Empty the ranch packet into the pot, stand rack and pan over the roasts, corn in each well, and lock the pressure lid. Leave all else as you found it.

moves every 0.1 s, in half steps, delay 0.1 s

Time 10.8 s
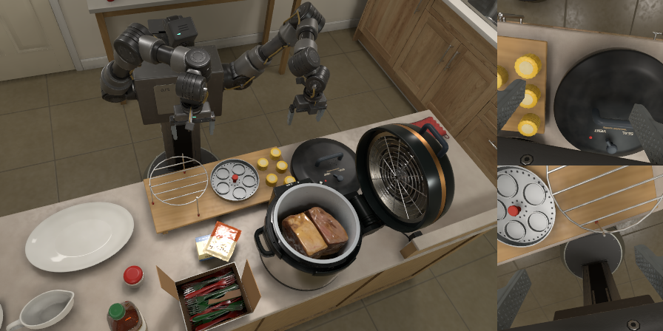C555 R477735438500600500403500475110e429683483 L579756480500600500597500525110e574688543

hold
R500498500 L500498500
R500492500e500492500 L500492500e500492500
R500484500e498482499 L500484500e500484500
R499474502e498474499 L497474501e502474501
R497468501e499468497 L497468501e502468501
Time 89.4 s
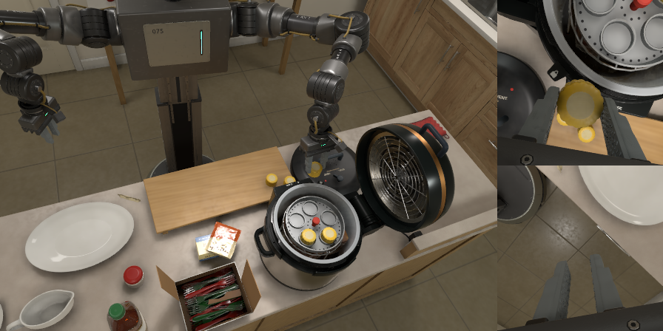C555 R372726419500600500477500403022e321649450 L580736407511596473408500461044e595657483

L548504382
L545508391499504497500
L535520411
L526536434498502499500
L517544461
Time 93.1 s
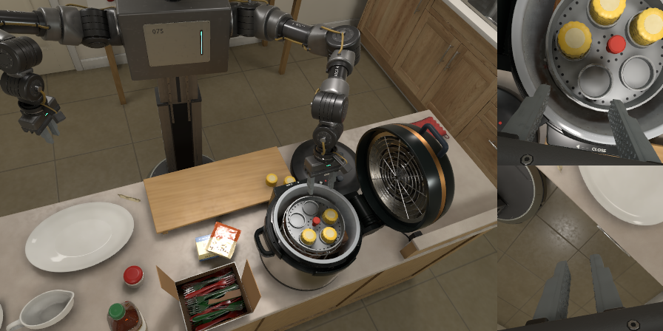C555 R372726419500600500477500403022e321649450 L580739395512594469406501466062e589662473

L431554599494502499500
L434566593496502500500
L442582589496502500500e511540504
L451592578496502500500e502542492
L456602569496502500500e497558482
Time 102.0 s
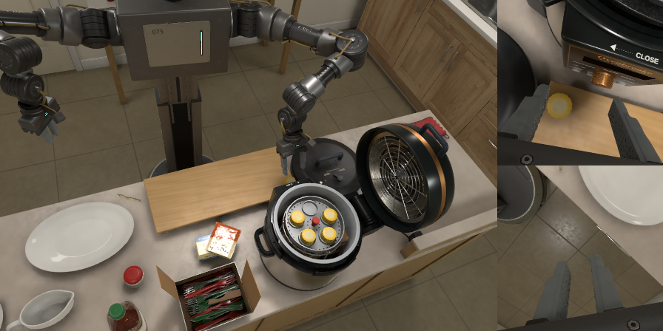C555 R372726419500600500477500403022e321649451 L568765427519590461410500457063e600673484

L501592549e510562515
L501564533500498500500
L501540522
L499516509
hold
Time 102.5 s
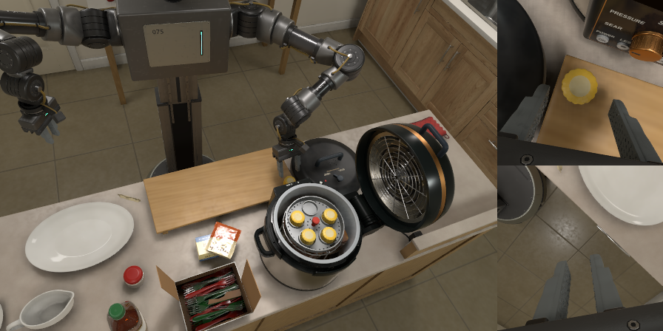C555 R372726419500600500477500403022e321649451 L568784436520590461411500455063e602687487

L500500500
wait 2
L500508496
L503520490
L507534485
L510540483
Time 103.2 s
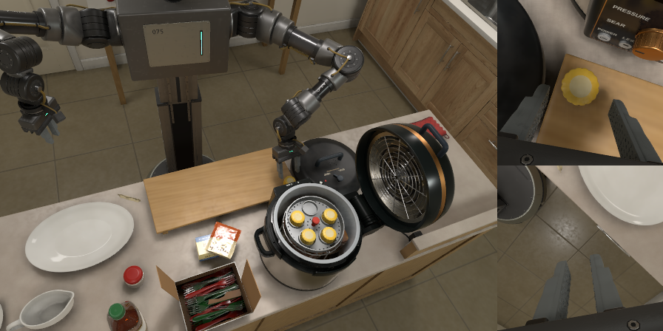C555 R372726419500600500477500403022e321649451 L569786436520590461411500455063e602689487

L510536483
L507526488
L503514495
hold
hold
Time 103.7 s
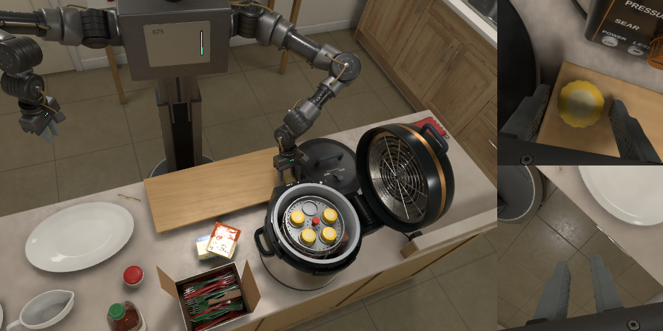C555 R372726419500600500477500403022e321649451 L571794432520590461411500455063e601695486

L500500500500500500478
L500500500
hold
hold
hold
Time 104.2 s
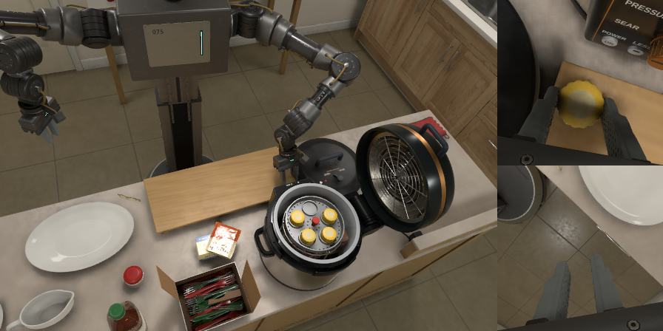C555 R372726419500600500477500403022e321649451 L570794432520590461411500455045e601695486

hold
L500486500
L500472500
L500450500
L499430497
L501404491500502500500e504436505
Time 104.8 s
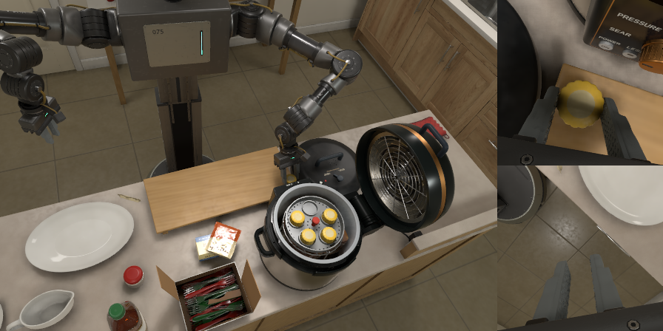C555 R372726419500600500477500403022e321649451 L571788432520590461411500455044e602691487

L501388487500504500500e503424507
L502378485500504500500e501420510
L503376483500504500500e497420512
L505376473500504500500
L506382459501504498500
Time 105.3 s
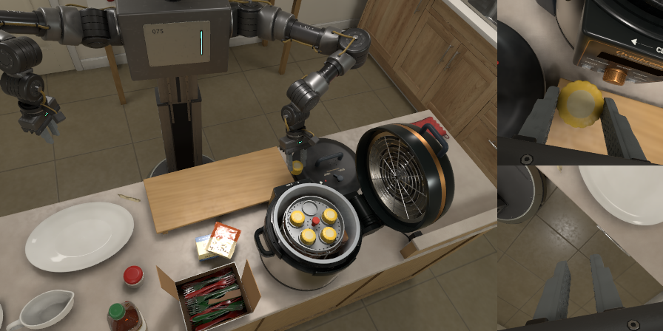C555 R372726419500600500477500403022e321649450 L571760429518590460410500457044e603673490

L509396438501506498500
L511412416500506500500
L515442394500506500500e467466459
L518468382500506500500
L520496379500506500500
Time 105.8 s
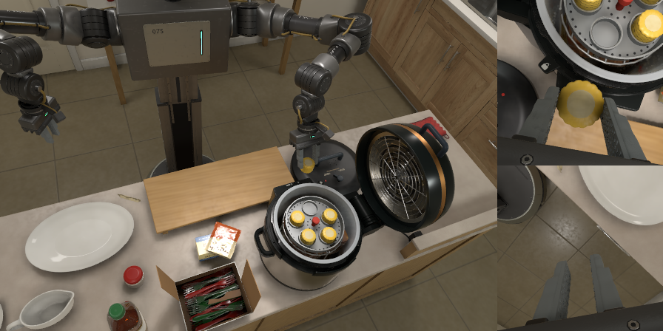C555 R372726419500600500477500403022e321649450 L574735411516590460408500462044e597659486

L520518386
L515538413498502499500
L511548443498502499500
L506546475
L504534493
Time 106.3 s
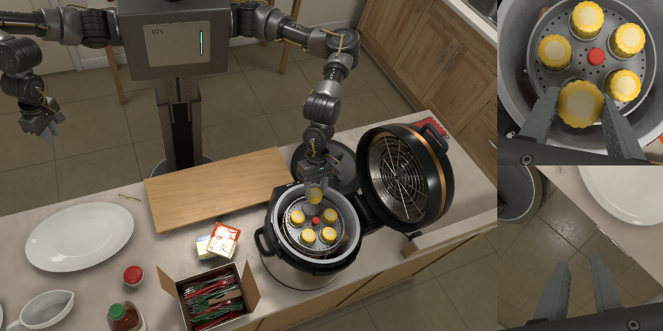C555 R372726418500600500477500403022e321649450 L578740386515590460406500465044e587664470

L502518501
hold
L499502502
hold
hold
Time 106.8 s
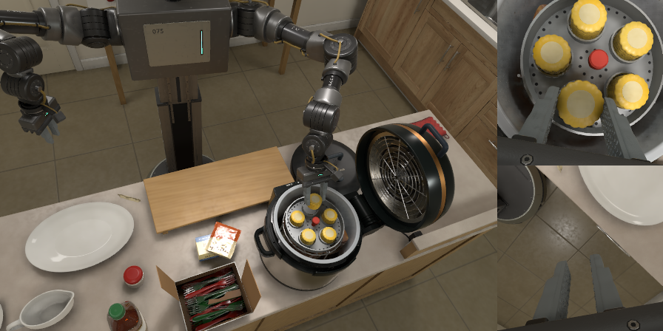C555 R372726419500600500477500403022e321649450 L578744385515590459406500465044e587667469

L500512500
L500524500
L499532502
L500532500
L500528500
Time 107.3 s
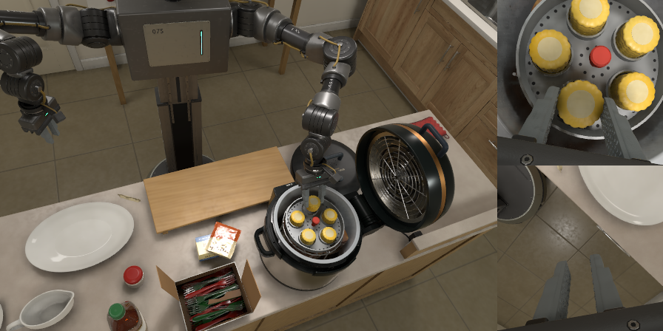C555 R372726419500600500477500403022e321649450 L578749385515590459406500465044e587669468

L497524501
L499512502
L499504502500500500508
hold
L500500500
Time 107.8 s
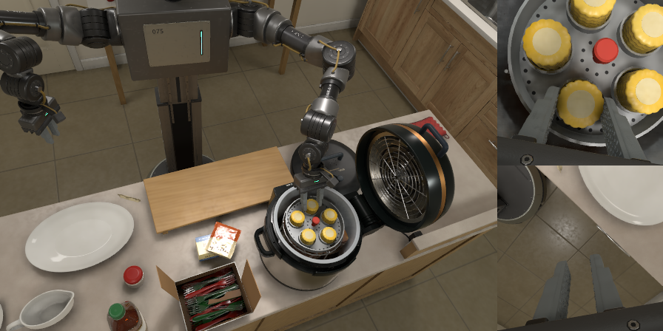C555 R372726419500600500477500403022e321649450 L578754385515590459406500465045e587672468

hold
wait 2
L500486500
L499470502
L500444507500498500500e501462510
L500430519499494502503e506454518
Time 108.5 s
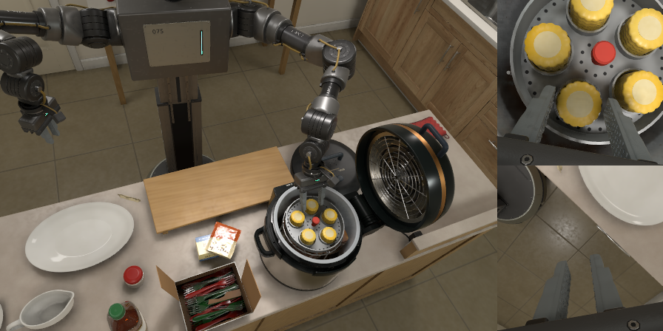C555 R372726419500600500477500403022e321649450 L578751385515590459406500465052e587671468

L502438555499480506500e525458541
L502462593498464511504
L506484621497454512500
L508496633496450514500e549492574
L508504638496448514500e542482574
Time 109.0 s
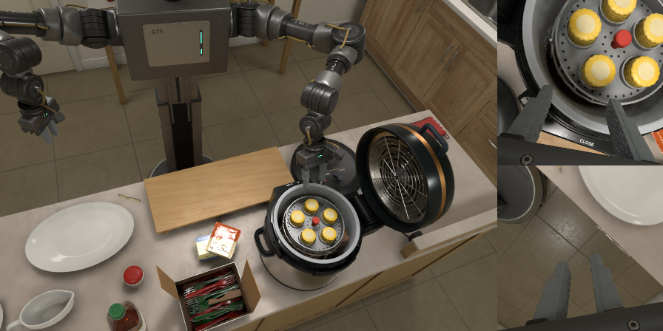C555 R372726419500600500477500403022e321649450 L578739402519590461417494445056e595663480

L506510637496448514504e534478572
L510524634494446513500e530492567
L515538630494446513500e528498566
L523554624494446513500e527514560
L530566616494444513500e529534557
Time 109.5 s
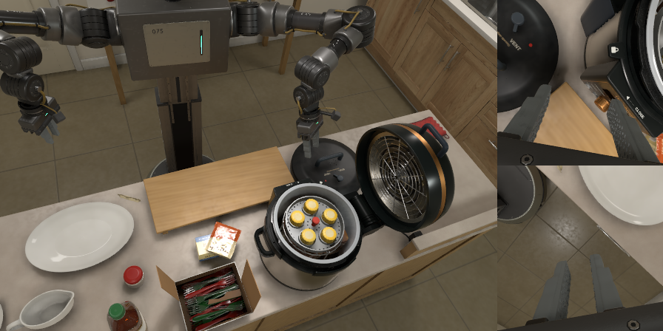C555 R372726419500600500477500403022e321649450 L580743436525591466451481415060e604660499

L544578601493444512500
L558586586491444511500
L571588564490444508500
L584588544490446508500
L586578524491452506500e514568562
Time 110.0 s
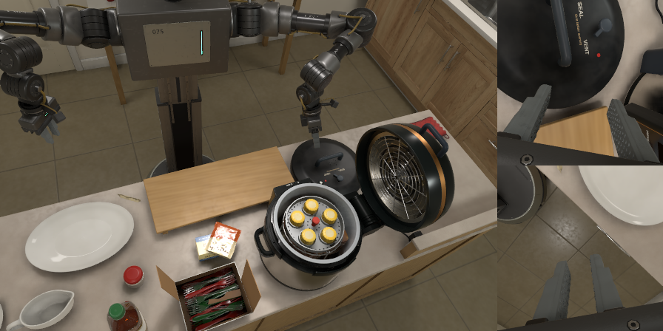C555 R372726419500600500477500403022e321649451 L593763461531591473501471404060e612674516

L579566513492460505500e508552545
L557546506493472503500
L535526500495484501500
L514512499497492501500
hold
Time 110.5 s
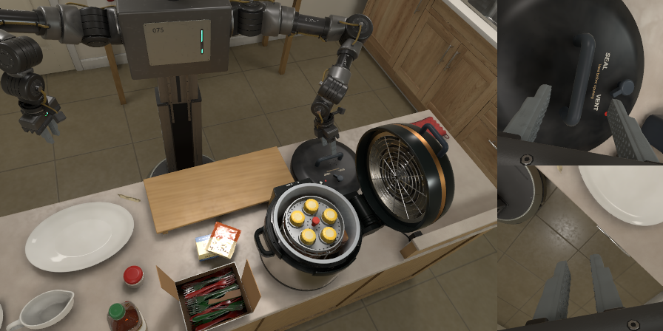C555 R373726419500600500477500403022e321649450 L611778465535591478532466412060e614684526

hold
hold
hold
L504508498
L508518495
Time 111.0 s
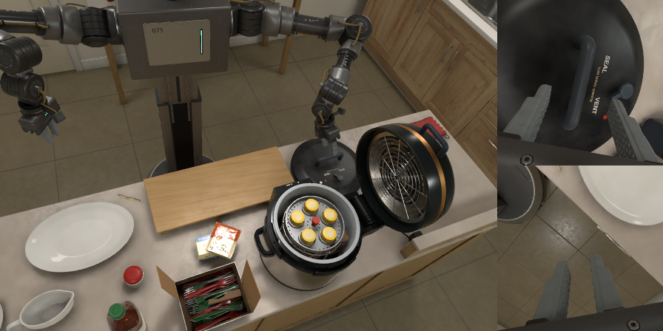C555 R372726419500600500477500403022e321649450 L611779464535591478533466412060e614685526

L512532491e500522496
L515540490e500524493
L518544490e500518488
L516540489
L512534491
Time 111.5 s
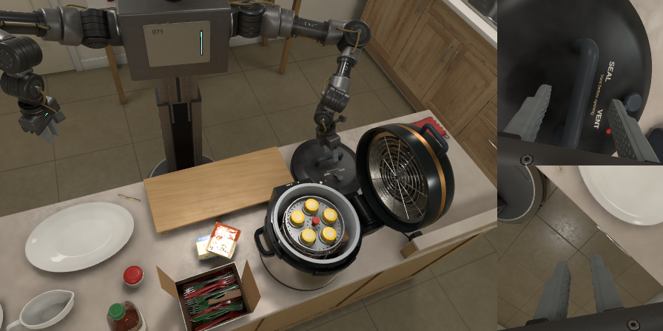C555 R372726419500600500477500403022e321649451 L615788462535591478533466412060e614689524

L509524494
L504512498
hold
hold
L499500502500500500460
L500500500500500500460
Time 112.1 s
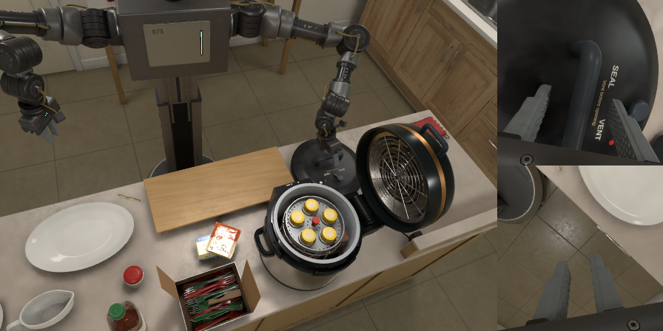C555 R372726419500600500477500403022e321649450 L616792461535591478533466412060e613691521

L500500500500500500460
L500498500500500500460
L500498500500500500468
hold
hold
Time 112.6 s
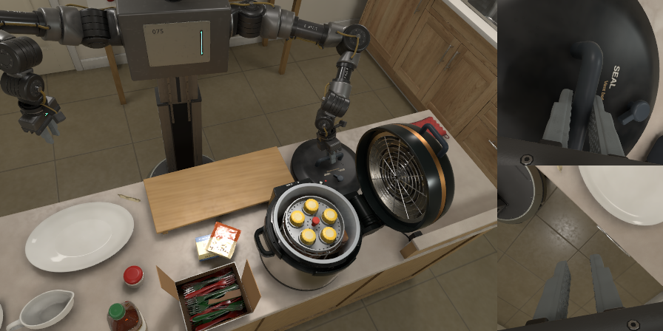C555 R372726419500600500477500403022e321649450 L616793461535591478533466412018e613691521

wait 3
L501486498
L500470500
L498444499
L494422499
L485406502
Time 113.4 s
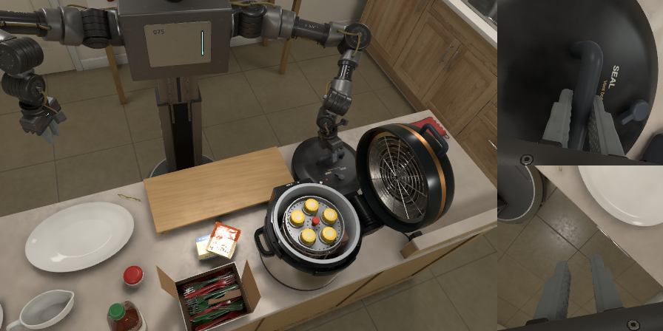C555 R373726418500600500477500403022e321649450 L617788461535591479533467412018e614689523

L476402504
L465404504
L451402503e499468495
L440402503e497456482
L434404505e493434473
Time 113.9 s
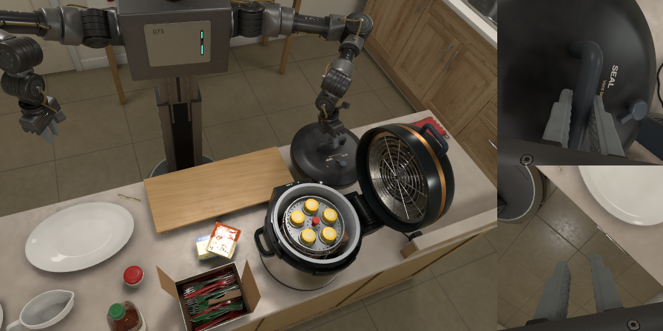C555 R373726419500600500477500403022e321649450 L610765462535591479534466412018e614682526

L431408505498502499500e485412463
L431408503e476396458
L429408494e466388449
L428412484e453382443
L426416467e437378434
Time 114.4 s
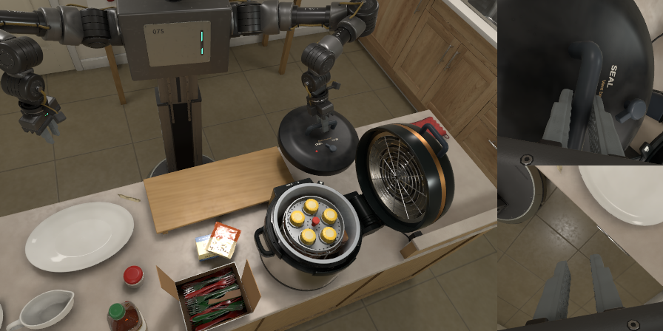C555 R373726419500600500477500403022e321649450 L593743462535591478534466412018e609660516

L427422454e425384431
L429434440e423408430
L430442427498500499500e425430427
L433452417e427452423
L439464412e431466428
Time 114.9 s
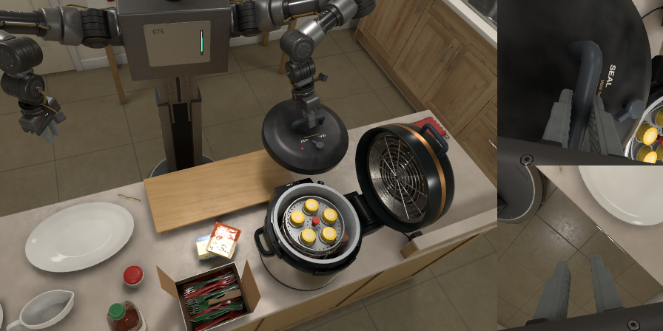C555 R372726419500600500477500403022e321649450 L575726449535591478534466412018e592635497

L444470408e430476430
L445470406e431484433
L444472408e430488434
L444472410e430492439
L448472408e429496443
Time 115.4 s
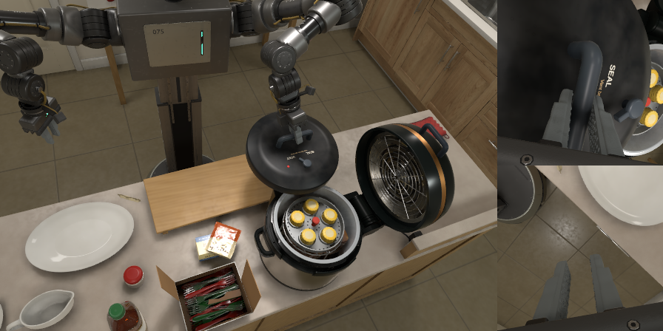C555 R373726418500600500477500403022e321649450 L561720425535591479534467412018e574630478

L452472406e426502444
L466474402e431508449
L481476400e434514451
L505480403e445520455
L527484413e460526462
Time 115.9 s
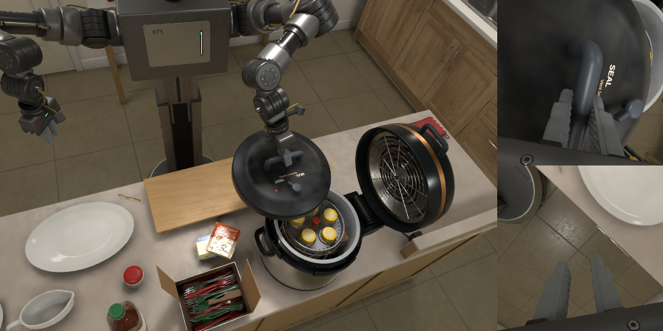C555 R372726418500600500477500403022e321649451 L551715399535591479534467412018e556632463

L549488427
L562492439
L573496448
L580498457
L581498463
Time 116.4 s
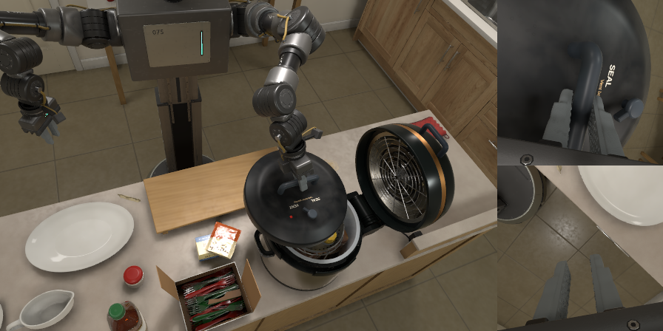C555 R372726418500600500477500403022e321649451 L562715379534591478533467412018e549641454

L578498468e498552473
L561496476
L541494487
L521490496
hold
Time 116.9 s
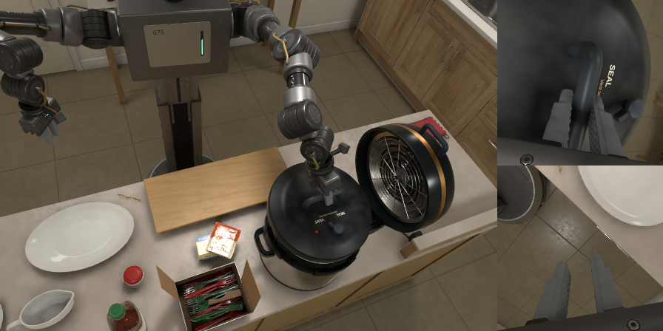C555 R373726418500600500477500403022e321649451 L579717371534591478534466412018e547652448

hold
hold
hold
hold
hold
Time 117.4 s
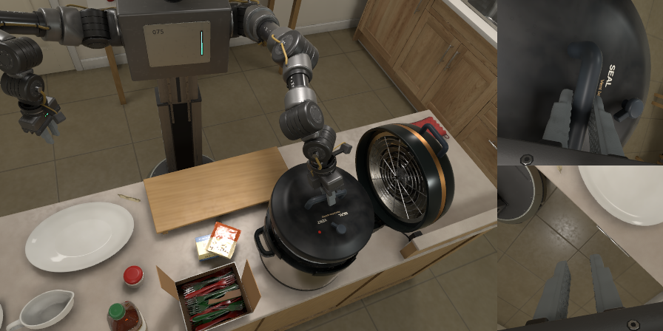C555 R372726418500600500477500403022e321649451 L580717371535591478534466412018e547653448

L497488505
hold
L497488505
hold
hold
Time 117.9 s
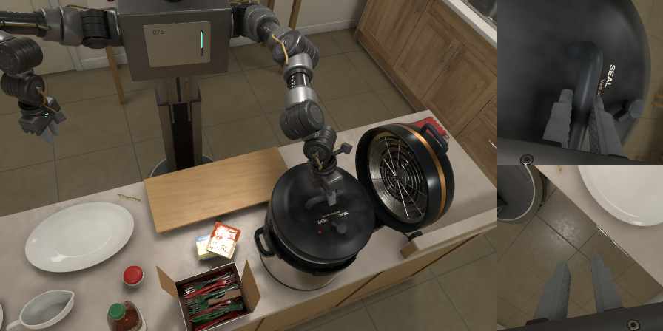C555 R372726418500600500477500403022e321649451 L580717371535591478534466412018e548653448

L498502503497500498500
L498514503495500497500
L498528503492500498500
L498536503492500498500
L498538503494500499500
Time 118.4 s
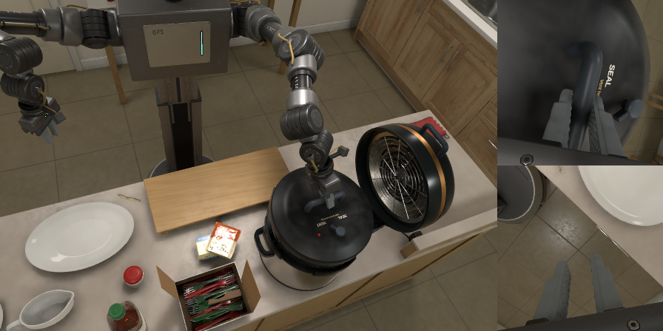C555 R372726418500600500477500403022e321649451 L581723371537589475533462414018e552653450

L496532502497502498500
L495524504497502498500
L495518504e515520498
L495512504
L497510505
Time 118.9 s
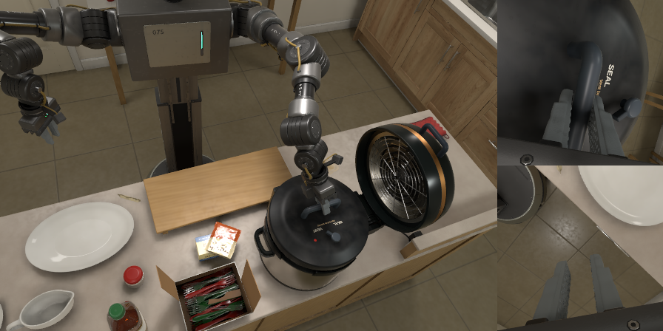C555 R372726418500600500477500403022e321649451 L581732371538588472532459414018e557658450

L498506503
L498504503
hold
hold
hold
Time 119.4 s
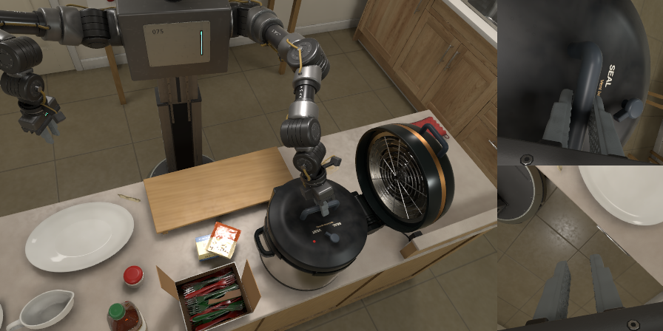C555 R372726419500600500477500403022e321649451 L580734371538588471532459415018e559660450

hold
hold
L499498502505508499500
L499498502509518494500
L501498503512526491500
L501498503514530488500e498504496
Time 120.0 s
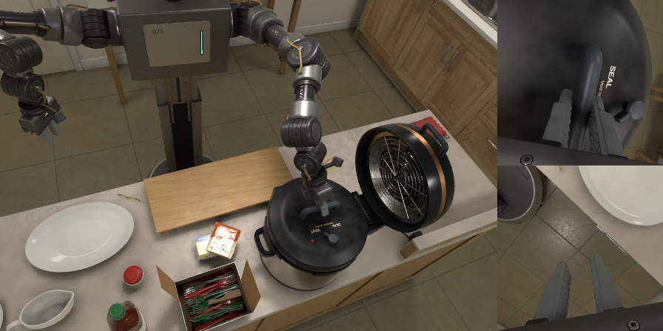C555 R372726419500600500477500403022e321649450 L581734371537588471524461411018e559660450

L499498502517534487500
L499498502517536487500
L499498502515538486500
L499498502515538486500e498502496
L499498502517538484500
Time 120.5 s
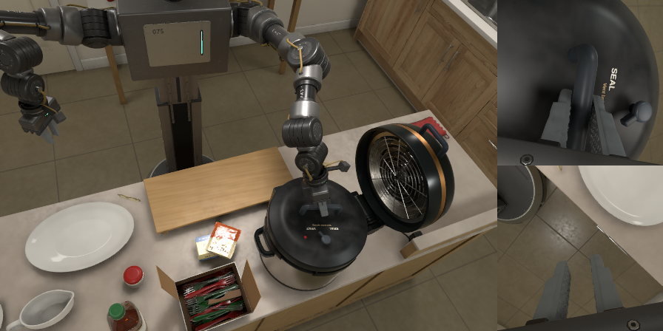C555 R372726419500600500477500403022e321649450 L581734371537589472495472404020e559660450

L497498501515538486500
L497498501515540486500
L499498502515540486500e504504498
L499498502515540486500
L499498502515540486500
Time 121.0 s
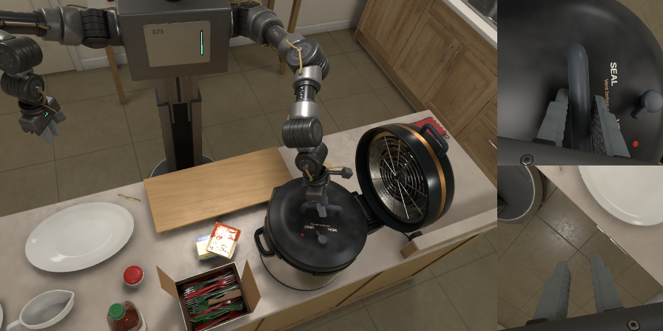C555 R372726419500600500477500403022e321649450 L581734371537589472464486408025e558660450

L499498502515540486500
L499498502515538486500e501506498
L499498502513536487500
L502498501510532487500
hold
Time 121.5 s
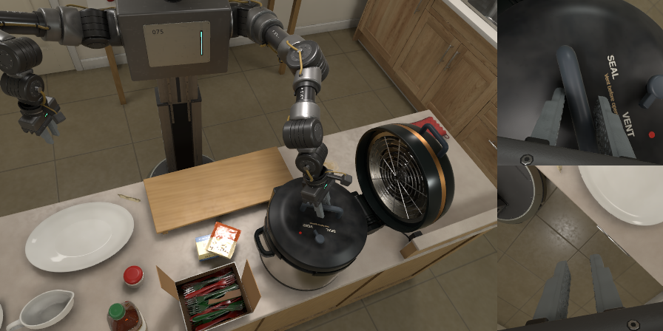C555 R372726418500600500477500403022e321649451 L581734371537589473440501420032e558661450

L500498500503514495500
hold
hold
L500504500500510496523
hold
hold
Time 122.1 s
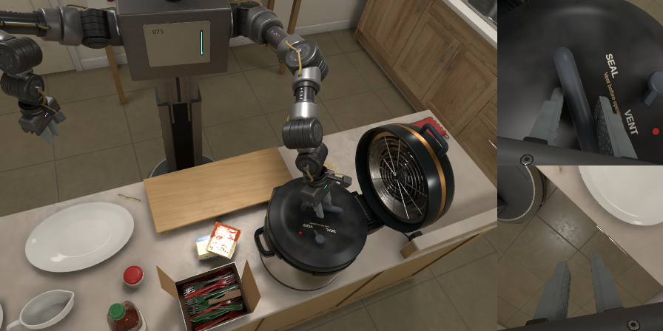C555 R372726419500600500477500403022e321649450 L582734371537589473437503422033e558661450

hold
hold
hold
hold
hold
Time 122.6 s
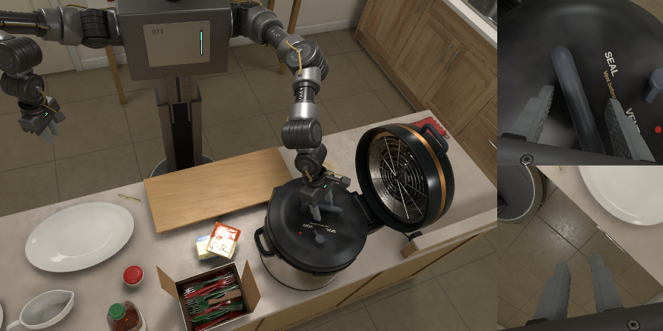C555 R372726419500600500477500403022e321649451 L581735371538588473435504424056e558661450

L502498501
L498490503
L491478506
L482458515
L475444522
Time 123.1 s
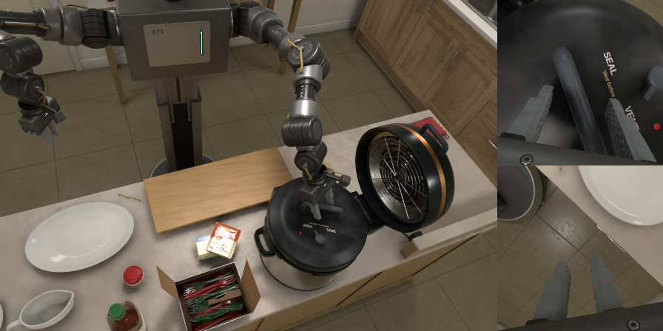C555 R372726419500600500477500403022e321649451 L581733372538588472434505425056e559659451

L467438531
L462444543
L453452558e519442537
L448464574e516436543
L445472584e510432546
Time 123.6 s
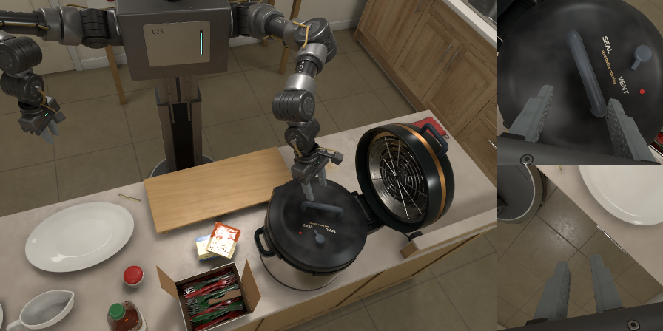C555 R372726419500600500477500403022e321649450 L572719381538588472434504425056e562646458

L444478588e504436544
L449480581e500444539
L454484573e491450534
L469490551e490464524
L480496533
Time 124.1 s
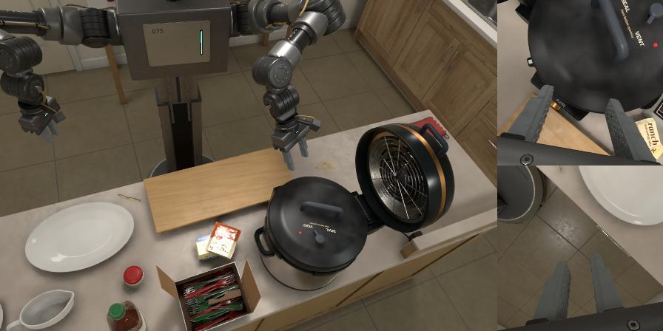C555 R372726419500600500477500403022e321649450 L558713402538588471434504425056e563631469

L492500514
L498500503
hold
hold
hold
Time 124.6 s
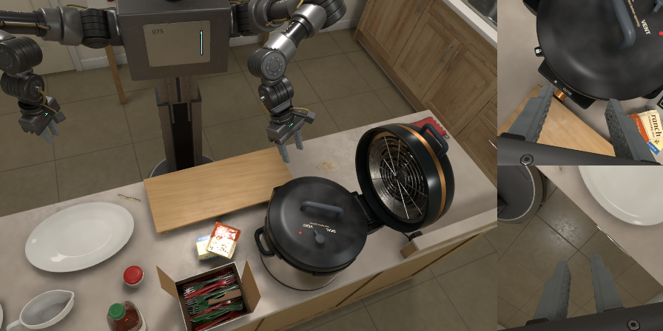C555 R372726419500600500477500403022e321649450 L556712406538588472434505425056e563628471

hold
hold
L499502497
hold
hold
